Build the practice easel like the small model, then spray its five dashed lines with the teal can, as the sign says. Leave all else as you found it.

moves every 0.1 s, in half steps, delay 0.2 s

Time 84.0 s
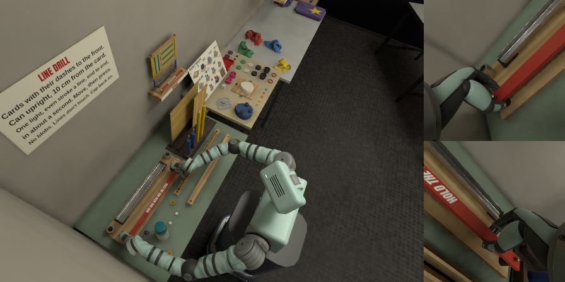C557 R474857417498600502412497548024t512519605i517555606m503555605e564792430 L418857313498600502588502452024t512482604i518446606m503446605e507810272

Rt500491499i500512499m500510500 Lt501508500i500488500m500488500
Rt500494500i500510499 Lt501505500
Rt500497500 Lt501502500
Ri500502500
Lt500499500
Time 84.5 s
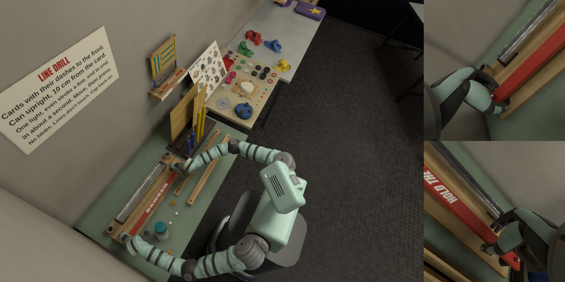C557 R474857417498600502412497548041t512511604i517565606m503564606e564792430 L418858313498600502588502452041t512489604i518436606m503435605e507810272

R502494499 L503490500
R503476500 L503468500
R504458499 L500442503500498500500t500497500i500503500m501503500
R504452499 L492420506500496500500i500502500m501501500
R503456500e495474511 L480406509500494500500t501491499i500506499m500503499
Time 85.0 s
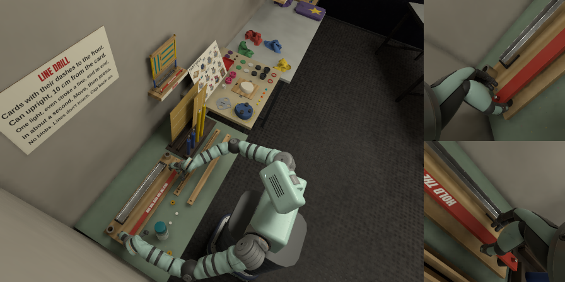C557 R474854417498600502412497548043t512511605i517567606m503566605e564791431 L418853313498600502588502453043t513488604i518433606m503433605e506810271

R502472503 L472402512500492500500t500496500i500504500m500504500
R503490500 L477402519500488500500t500495500i500504500m500503500
L509412533499486498500t500501500i500501500m500501500
L548428547499484498500t500498500i500503500m500501500
L576450552500484500500t500501500i500499500
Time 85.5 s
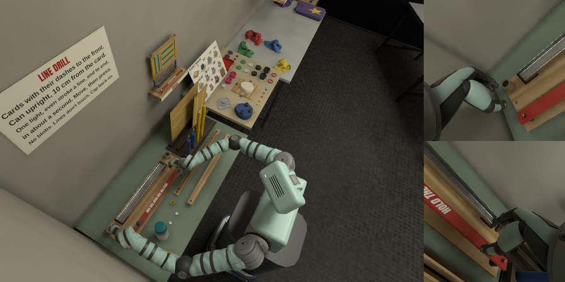C557 R474847417498600502412497548043t512511605i517567606m503566605e564786434 L412829317498600502592502460031t513482604i518439605m504437605e500800274

L592472551500486500500i500499500
L597486552499490498500
L599494550500490497500
L599502548500490497500
L600508545499490498500
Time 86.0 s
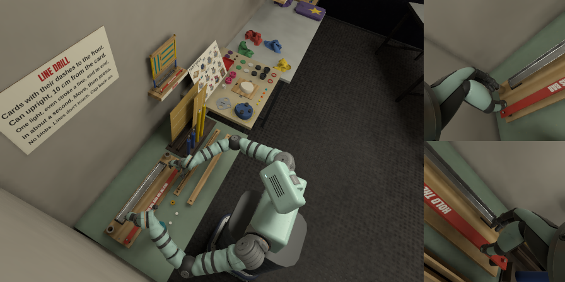C557 R474847417498600502412497548043t512511605i517567606m503566605e563786434 L434820331498600501596502473031t513482604i518439605m504438605e503807275

R503496500 L603516543499488498500
L601528537500488497500
L592546526499488496500
L581564514498488497500
L561582496499488498500
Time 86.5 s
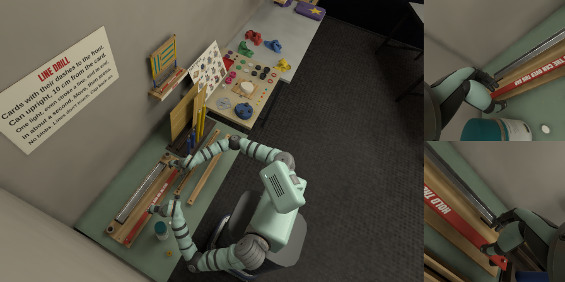C557 R474847417498600502412497548043t512511605i517567606m503566605e563786434 L460825341499600501599502484031t513482604i518438605m504438605e513819281

L542592483499490498500
L529592479499494498500e531514454
L519584482502494499500e522506458
L511568488502496499500e515504472
L507550495e507502485
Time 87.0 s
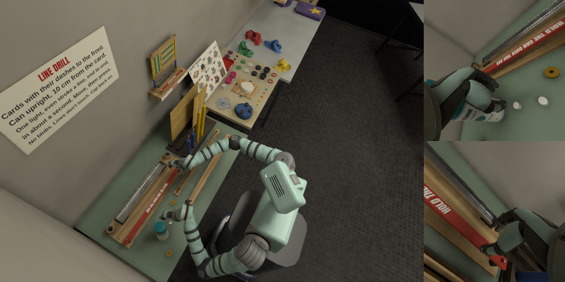C557 R474847417498600502412497548043t512511605i517567606m503566605e563786434 L473848339500600500600500493031t513482604i518438605m504438605e526829274

L504526499
hold
hold
L502496499
L502498499
L500510500
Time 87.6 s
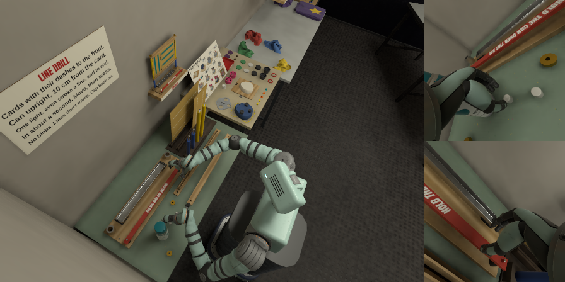C557 R474847417498600502412497548043t512511605i517567606m503566605e563786434 L474858338500600500600500494031t513482604i518438605m504438605e529829270

L500524500
L503528500498500501500
L503528500
L503526500500500500500
L502522499
